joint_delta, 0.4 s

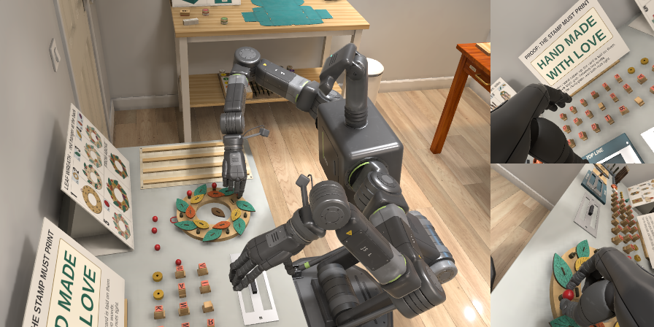R joints 115 45 -108 123 106 -41 -16, 381 -45 863, 0 3 -100, 6 100 3, 5, tips 15 31 124, 16 59 126, 7 44 69, -10 41 62, -21 40 56. L joints 118 82 -62 97 88 -99 14, 425 480 1109, 2 0 -100, -100 0 -2, 96, tips 15 12 123, 21 -106 124, 4 -106 125, -13 -107 122, -28 -104 102. Torso joints 183. Base. Camera 597 1098 1898, -16 -77 -62, -98 17 3

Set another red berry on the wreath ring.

R500501499501499500500497t500502500i500499500m500500500r500500500l500500500 B500500500
